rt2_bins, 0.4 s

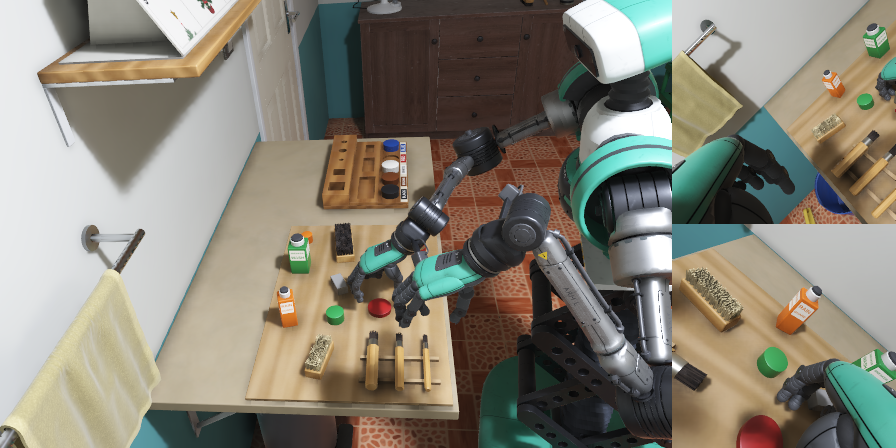R 483 176 52, 0 0 -100, 99 17 0, 62, tips 15 8 125, 23 85 125, 7 86 126, -10 40 66, -21 39 60. L 334 419 263, 0 -1 -100, -100 2 0, 41, tips 16 -22 124, 21 -67 125, 4 -90 125, -12 -91 122, -27 -92 108. Base. Camera 286 1014 857, 26 -77 -58, -96 -26 -8

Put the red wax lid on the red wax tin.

0 128 127 109 130 128 128 86 128 128 128 128 129 128 128 128 128 128 128 128 128 128 128 128 128 128 128 128 128 146 128 128 128 128 128 128 128 128 128 128 128 128 128 128 128 128 128 128
